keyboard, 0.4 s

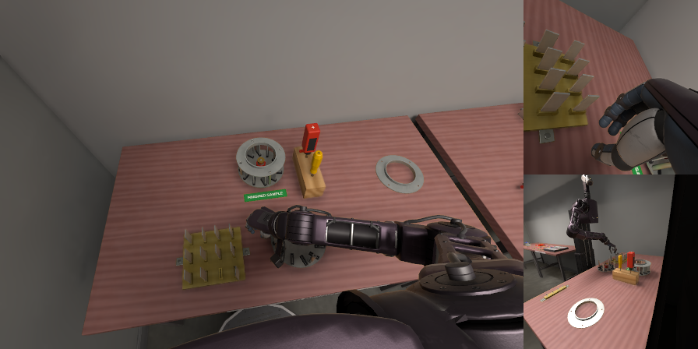R -10 655 239, -4 100 4, -82 -5 57, 17, tips 13 24 105, 20 54 105, 5 54 105, -8 33 56, -18 33 50. Base. Head -14 56. Camera 797, 0 83 55, 100 0 0

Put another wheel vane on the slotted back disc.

> a45 f4 s9 k1 q16 l1
